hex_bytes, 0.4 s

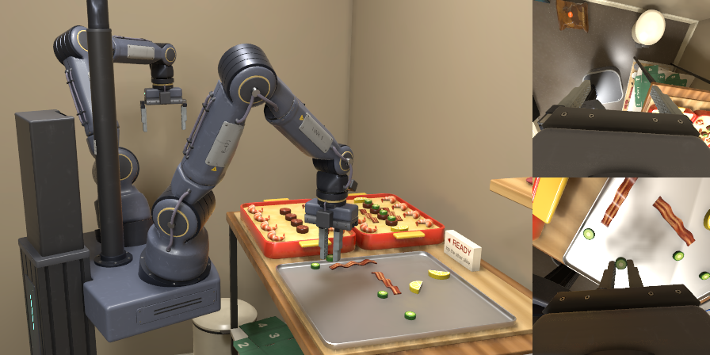R 146 520 1302, 0 100 0, 86 0 -51, 20. L -318 336 1908, 0 100 0, 95 0 31, 110. Base. Camera 601, 0 25 97, 100 0 0

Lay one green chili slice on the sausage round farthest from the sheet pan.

B684D3717800800800D49803804802800800800000800800800
